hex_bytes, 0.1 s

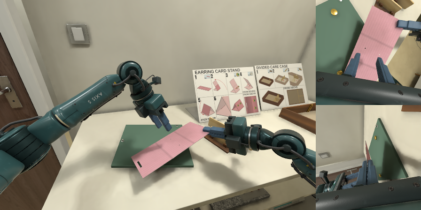R 178 296 394, -70 30 65, 30 95 -12, 1. L 18 267 384, 47 88 4, 61 -29 -74, 40. Base. Camera 421, 0 44 90, 100 0 0

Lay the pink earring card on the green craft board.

78D78C7FB87270D731FED7C187773367F7E985AA36800800800
